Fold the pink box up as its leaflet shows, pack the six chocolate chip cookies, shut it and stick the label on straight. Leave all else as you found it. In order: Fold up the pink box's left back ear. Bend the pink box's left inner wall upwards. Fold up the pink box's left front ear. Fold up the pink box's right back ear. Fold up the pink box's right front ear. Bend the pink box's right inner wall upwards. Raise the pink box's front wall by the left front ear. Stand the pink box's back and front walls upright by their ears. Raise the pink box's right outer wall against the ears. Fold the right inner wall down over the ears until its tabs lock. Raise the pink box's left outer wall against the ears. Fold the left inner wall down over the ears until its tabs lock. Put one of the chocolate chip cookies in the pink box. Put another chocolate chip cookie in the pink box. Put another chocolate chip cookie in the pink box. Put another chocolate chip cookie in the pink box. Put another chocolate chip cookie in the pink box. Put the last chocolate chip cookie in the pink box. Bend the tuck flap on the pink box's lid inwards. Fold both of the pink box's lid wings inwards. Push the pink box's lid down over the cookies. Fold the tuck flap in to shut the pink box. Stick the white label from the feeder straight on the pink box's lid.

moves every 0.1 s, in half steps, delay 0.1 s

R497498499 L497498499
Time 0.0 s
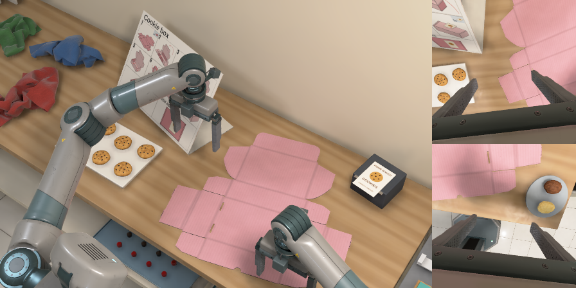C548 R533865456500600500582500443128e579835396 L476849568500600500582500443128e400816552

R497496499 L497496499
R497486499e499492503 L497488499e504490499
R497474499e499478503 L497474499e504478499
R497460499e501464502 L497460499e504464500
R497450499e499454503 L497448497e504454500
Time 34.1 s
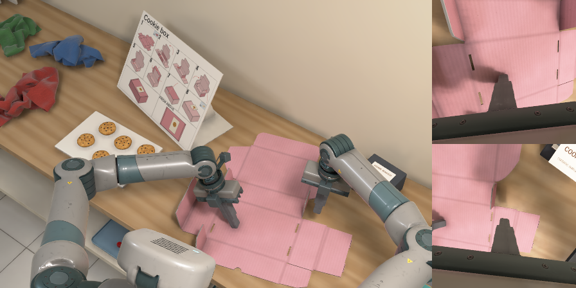C548 R562871512492600505593509465000e607803434 L504893522533594488588465467000e400821508

R491536345494500496500
R486550354493500492500
R481562358492500490500
R480560367494500489500e525522448
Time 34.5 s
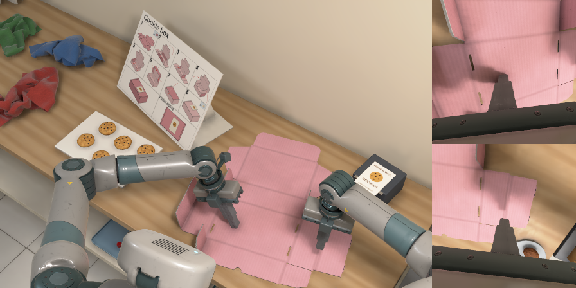C548 R561877489496600503593505464000e615805422 L504893522533594489588465467000e400821508

R484544406495500493500
R491522452
hold
R497502499
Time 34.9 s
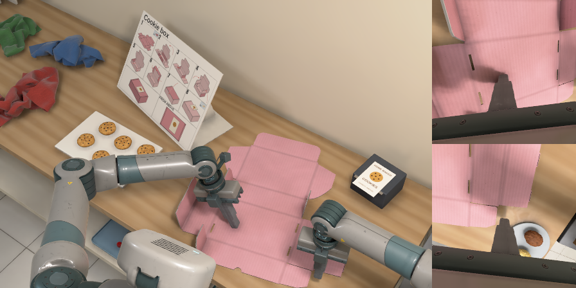C548 R559884474500600501593500464000e619808414 L504893522533594489588465467000e400821508

hold
R500504500
R498532501
R499558503
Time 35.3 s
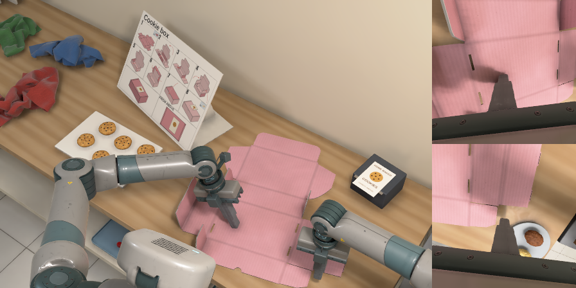C548 R559885474500600501593500464000e619809415 L504893522533594489588465467000e400821508

R496566501
R497548503
R491526504
R487510505
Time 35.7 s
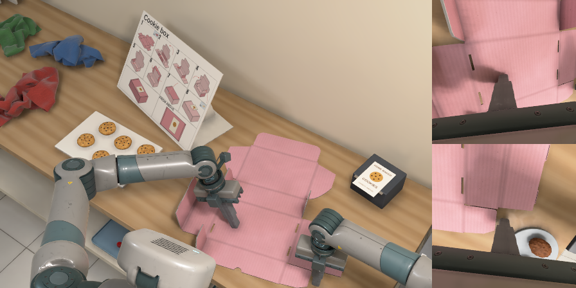C548 R558894474500600500593500464000e618813415 L504893522533594488588465467000e400821508

R483506506
R478504508
R479498508
R485490506
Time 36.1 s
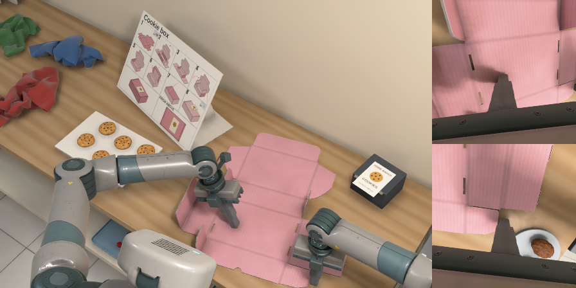C548 R556894475500600500593500464000e616814417 L504893522532594489588466467000e400821508

R491476504500500500500
R487460505
R476444509
R464436513
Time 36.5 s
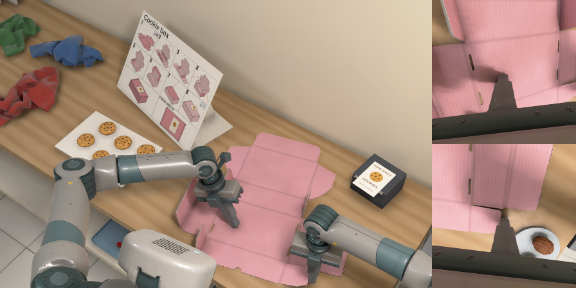C548 R555889475501600500593499464000e616812418 L504893522532594489588466467000e400821508

R448436520
R437442526
R426458530
R418476533
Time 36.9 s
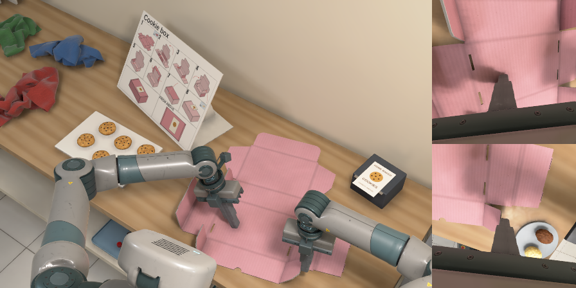C548 R546878478501600500593499464000e612807426 L504893522532594489588466467000e400821508

R419492530
R423504529501500504500
R431526526504500509500
R438548523506500515500
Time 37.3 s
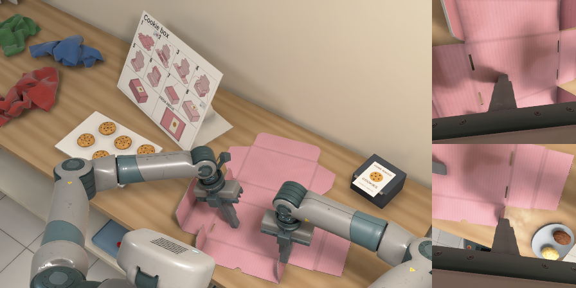C548 R533878484499600500593501464000e604809436 L504893522533594488588465467000e400821508

R451564518506500515500
R464568513504500511500
R476560509
R488542502
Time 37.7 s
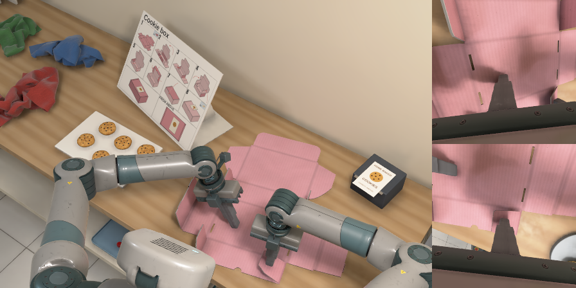C548 R526889486492600503593508465000e601818436 L504893522533594488588465467000e400821508

R511498496
R536454487e533464479
R563416479
R579400472
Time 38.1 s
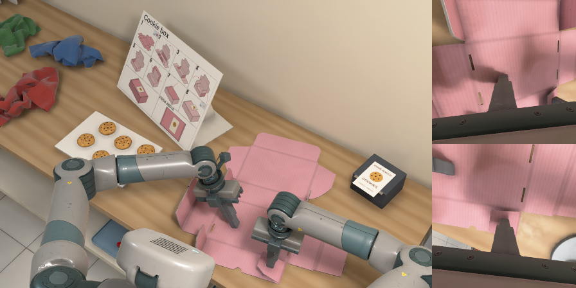C548 R530885485492600503593509465000e605814433 L504893522533594488588465467000e400821508

R601414479
R620438489
R640474508
R651502522499500498500
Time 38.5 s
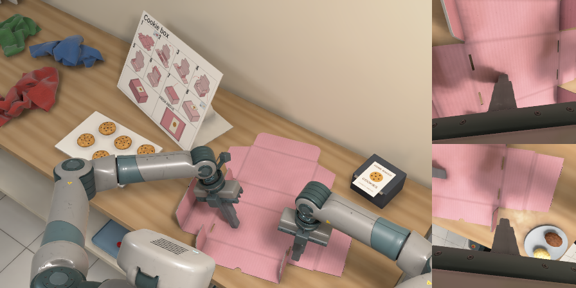C548 R550873482492600503593509465000e616805421 L504893522533594489588465467000e400821508

R652528535495500487500
R645544540491500476500
R636554545487500464500
R628556544486500463500
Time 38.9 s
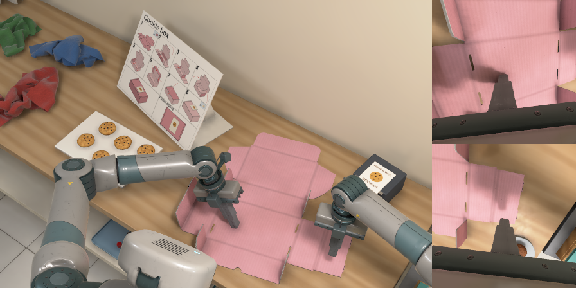C548 R575879489502600499594498465000e618805417 L504893522533594489588465467000e400821508

R589540533491500471500
R547520517496500482500
hold
hold
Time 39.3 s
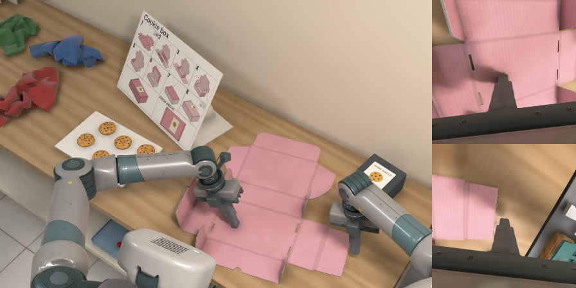C548 R587884492514599494592485465000e616806421 L504893522533594489588465467000e400821508

hold
hold
hold
R496532501
R496560501
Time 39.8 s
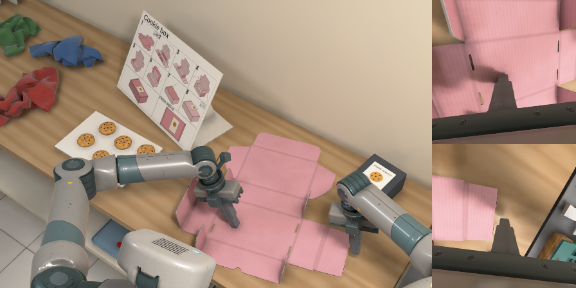C548 R587884493515599495592484465000e615806422 L504893522533594489588465467000e400821508

R496568501
R496548501
R491522505501500502500
R487508505501500504500
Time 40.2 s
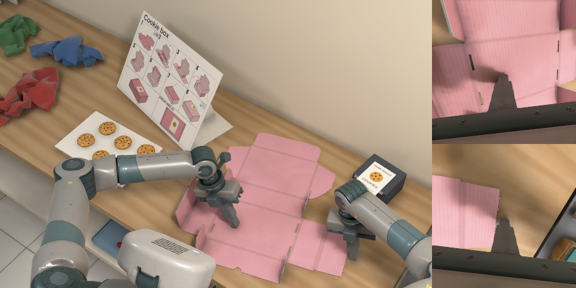C548 R586894493515599494592484465000e614810422 L504893522533594489588465467000e400821508

R481506507503500507500
R478506508505500513500
R479498508505498513500
R484488504504498511500
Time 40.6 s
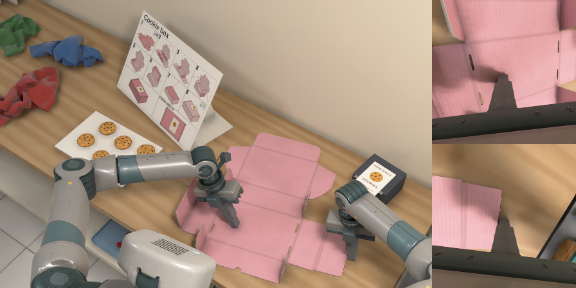C548 R585894493511599496593489464000e614811421 L504893522532594489588466467000e400821508

R489474504504500509500e508484493
R485456506504500509500
R472442511505500513500
R459434515505500513500
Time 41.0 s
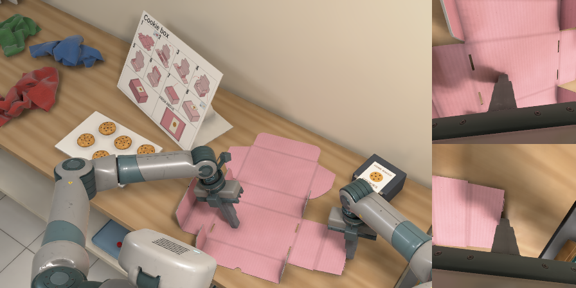C548 R584889494506600498593494464000e616808420 L504893522532594489588466467000e400821508

R444436521504500511500
R431444526
R421460529
R416478532501498504500
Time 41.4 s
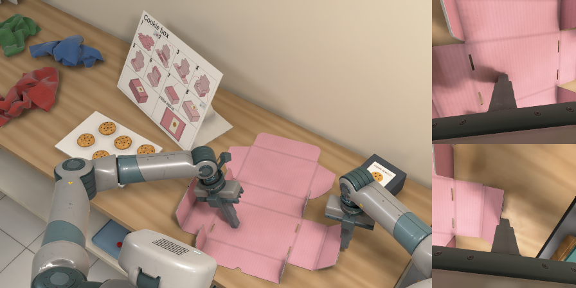C548 R576878497501600499593499464000e614804424 L504893522532594489588466467000e400821508

R416500532502498506500
R419518530503498507500
R431542526504500511500
R442558522505500513500
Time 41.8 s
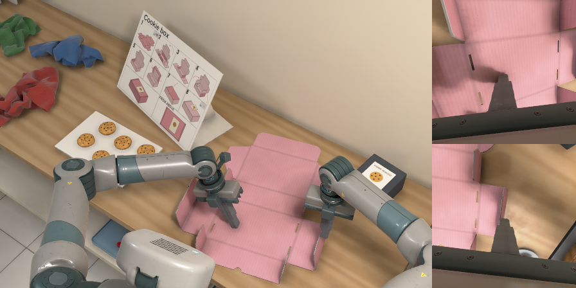C548 R562877502498600500594502465000e608806431 L504893522533594489588465467000e400821508

R455564517507500512500
R466562511
R483544506
R498518501
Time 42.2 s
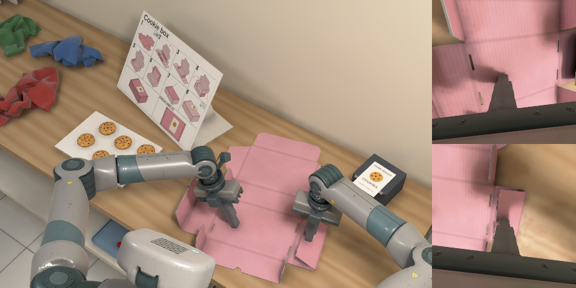C548 R554888505492600503593508465000e606813432 L504893522533594489588465467000e400821508

R526470490
R556430479
R582400469
R590398466
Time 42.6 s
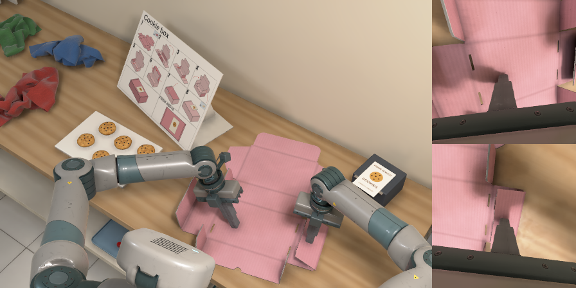C548 R560882503492600504593509465000e611808427 L504893522533594488588465467000e400821508

R566428475498500501500
R534464487
hold
hold
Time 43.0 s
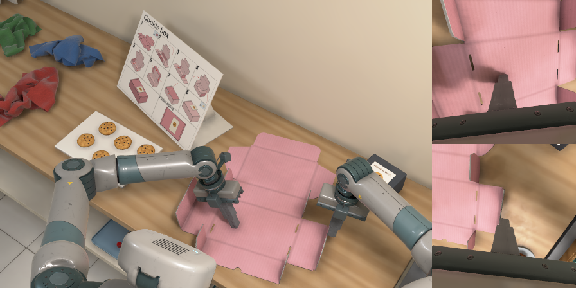C548 R570871499492600504593509465000e616803422 L504893522533594489588465467000e400821508

hold
hold
R459492511501500502500 L487486500
R421482523502500506500 L479444501501504504500e486462509
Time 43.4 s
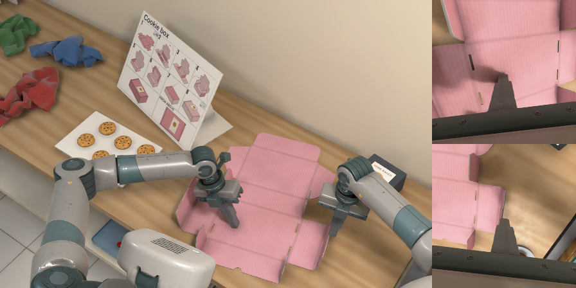C548 R570871499492600503593509465000e615803422 L504893522533594489588465467000e400821508

R386474532503500507500 L465404498511524507500
R380470532503500507500 L457378493522550509514
R378470529505500509500 L448384481533574513510
R383476529505500509500e448498562 L448402475536586516535
